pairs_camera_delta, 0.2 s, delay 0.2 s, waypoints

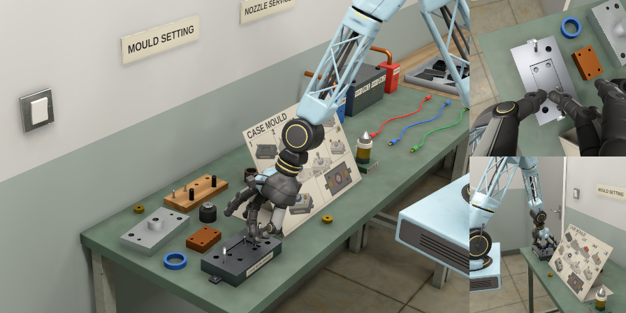R 54 187 1730, -39 86 33, -46 -49 74, 1, tips 0 -14 176, 30 95 176, 0 11 178, -30 95 176. Base. Camera 1023, 2 -89 -45

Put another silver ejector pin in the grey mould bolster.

position x=+1 y=+3 z=+1 rotation rx=-0.2 ry=+0.0 rz=-0.2 grip=-1 thumb thumb_x=+0 thumb_y=+6 thumb_z=-2 index index_x=+0 index_y=+0 index_z=+0 middle middle_x=+0 middle_y=-9 middle_z=-4 ring ring_x=+0 ring_y=+0 ring_z=+0 | base forward=+1 left=+0 turn_left=+0.0
